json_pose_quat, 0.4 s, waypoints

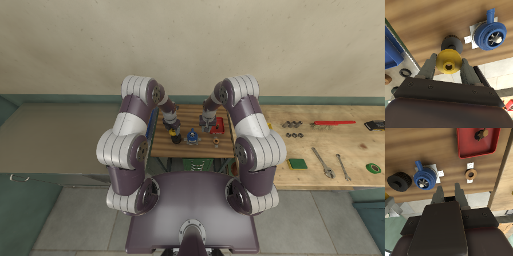R 447 -86 137, -1 1 -100, 1 -100 -1, 30. L 446 124 123, -1 1 -100, -49 -87 -1, 58. Base. Head 0 57. Camera 13 0 834, 54 0 -84, 0 -100 0
{"right": {"position": [0.447, -0.086, 0.137], "rotation": [0.005, -1.000, -0.005, 0.004], "gripper": 0.030}, "left": {"position": [0.446, 0.124, 0.123], "rotation": [0.005, -0.968, 0.251, 0.006], "gripper": 0.058}, "base": [0.000, 0.000, 0.000], "head": [0.001, 1.000]}

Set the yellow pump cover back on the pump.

{"right": {"position": [0.449, -0.184, 0.142], "rotation": [0.001, -1.000, -0.005, 0.003]}, "left": {"position": [0.447, 0.026, 0.120], "rotation": [0.002, -0.933, 0.360, 0.001], "gripper": 0.047}}
